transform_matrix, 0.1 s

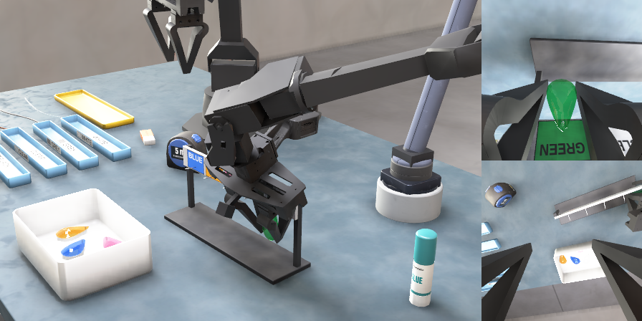R 322 -148 1052, 0 -3 -100, 7 100 -3, 66. L 278 43 859, -39 -15 -91, 21 -97 8, 30. Camera 691 732 1292, -44 -81 -38, -88 48 -1
right matrix: -0.998 0.069 0.002 0.322 0.068 0.997 -0.030 -0.148 -0.005 -0.030 -1.000 1.052; gripper: 0.066
left matrix: 0.898 0.210 -0.388 0.278 0.161 -0.975 -0.153 0.043 -0.410 0.075 -0.909 0.859; gripper: 0.030

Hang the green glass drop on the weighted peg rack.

right matrix: -0.998 0.069 0.001 0.321 0.069 0.997 -0.029 -0.148 -0.003 -0.029 -1.000 1.052
left matrix: 0.897 0.209 -0.390 0.277 0.161 -0.975 -0.152 0.043 -0.412 0.073 -0.908 0.859; gripper: 0.043
